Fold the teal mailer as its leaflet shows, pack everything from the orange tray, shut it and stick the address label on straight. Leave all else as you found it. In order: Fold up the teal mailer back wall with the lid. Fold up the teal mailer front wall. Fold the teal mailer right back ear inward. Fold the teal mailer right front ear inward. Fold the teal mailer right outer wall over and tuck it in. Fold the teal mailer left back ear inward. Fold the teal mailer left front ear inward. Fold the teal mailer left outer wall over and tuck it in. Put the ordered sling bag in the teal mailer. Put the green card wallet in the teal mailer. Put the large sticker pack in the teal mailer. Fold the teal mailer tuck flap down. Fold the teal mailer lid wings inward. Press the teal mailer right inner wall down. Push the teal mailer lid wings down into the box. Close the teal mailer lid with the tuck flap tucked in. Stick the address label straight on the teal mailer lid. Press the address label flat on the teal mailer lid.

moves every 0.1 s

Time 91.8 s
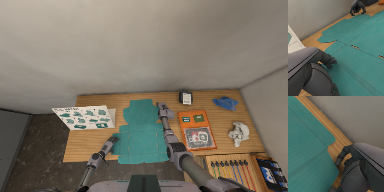C568 R542748312500600501470499595030t515516609i524578610m505544574r489540566l473537560e546649226 L436744226526597501474508404096t515515621i526395624m505394625r484393622l460398603e421632157 E500569

R499486494499498501500i500497500
R499483494499497502500t501503499i500496499m500500499r500500499l500500499
R500480493498495502500t501506499i500493498m500500497r500500497l500500497
R501475492497492502500t500508499i499491497
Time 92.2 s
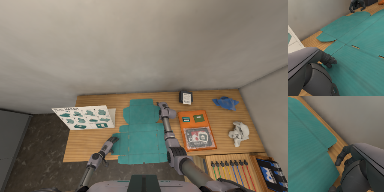C568 R542740311498600499466500594027t516518608i524576610m505544573r489540565l473537559e546650220 L436744226526597501474508404096t514515621i526395624m505394625r484393622l460398603e421632157 E500569

R502471491497490502500t499498500i500501500m500500501r500500501l500500501
R504469493497488502500
R505470491496487502500 Lr500501500
R505470489496487503500
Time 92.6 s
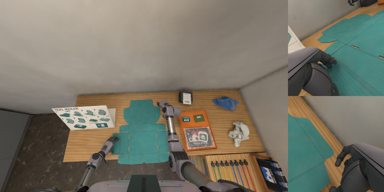C568 R543727308496600494451503587028t515517608i524576610m505544574r489540566l473537559e549651215 L436744226526597501473508404096t514514621i526395624m505394625r484393622l460398603e421632158 E500569

R505471487496487503500
R505473486496487503500 Lt502501499
R505476486496488503500 Lt502502499
R504479486497490503500
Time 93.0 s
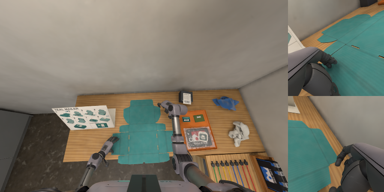C568 R544716303494599489437504577029t515517608i524577610m505544574r489540566l473538560e554652213 L436744226526597501473508404096t515514621i526395624m505393625r484393621l460398603e421632158 E500569

R503486489498493502500
R502494494 Lt502502500r500501501
R502499498499499500500
hold
